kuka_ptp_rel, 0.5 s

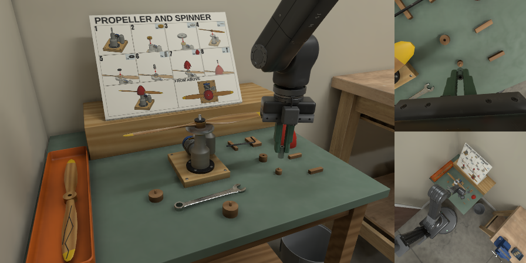R joints -10 44 99 0 37 -145, 506 13 76, 0 0 -100, -42 -91 0, 11. Torso joints 494. Base. Camera 17 411 396, 85 -32 -42, -35 -94 -1

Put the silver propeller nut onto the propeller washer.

PTP_REL {A1 -0.31, A2 -4.38, A3 -0.74, A4 -0.01, A5 5.08, A6 0.31}
GRIP(0.0)
